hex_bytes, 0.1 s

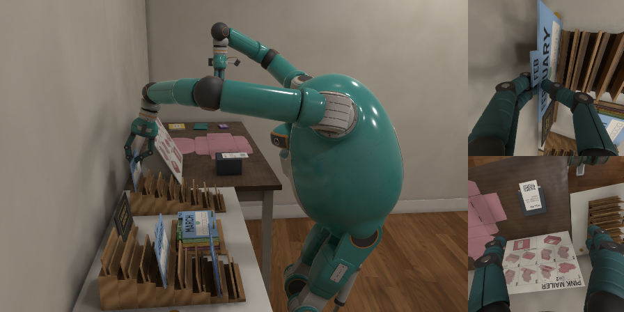R -57 209 1658, -1 100 0, -2 0 -100, 126, tips 0 -75 146, 12 74 147, -12 74 147. L -328 397 1306, -29 96 -3, 95 29 10, 0, tips 0 0 140, 12 -13 149, -12 -13 149. Base. Camera 576, 0 28 96, 100 -1 0

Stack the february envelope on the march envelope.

800800800800800800000800800800800800800800800800800800800800800800FED8007E77F5800800800800800800800800800
